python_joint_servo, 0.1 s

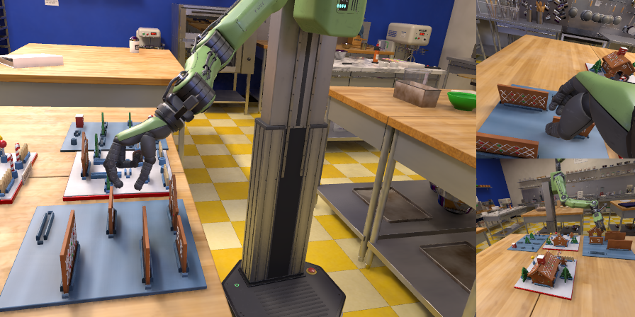R joints 13 47 62 -64 108, 467 -672 130, 39 -19 -90, -29 -95 8, 22, tips 15 29 125, 24 65 125, 7 65 125, -10 40 66. Torso joints 921. Base. Camera 1193 -743 471, -86 35 -36, 35 93 8
arm.servo_j([0.232, 0.813, 1.087, -1.110, 1.887])
arm.gripper.move(0.022)
arm.move_thumb(0.015, 0.029, 0.125)
arm.move_index(0.024, 0.065, 0.125)
arm.move_middle(0.007, 0.065, 0.125)
arm.move_ring(-0.010, 0.040, 0.066)
torso.move(0.921)
base.move(0.000, 0.000, 0.000)

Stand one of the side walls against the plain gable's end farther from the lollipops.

arm.servo_j([0.229, 0.815, 1.089, -1.109, 1.889])
arm.gripper.move(0.021)
arm.move_thumb(0.015, 0.028, 0.125)
arm.move_ring(-0.010, 0.040, 0.065)
base.move(0.000, 0.000, 0.091)
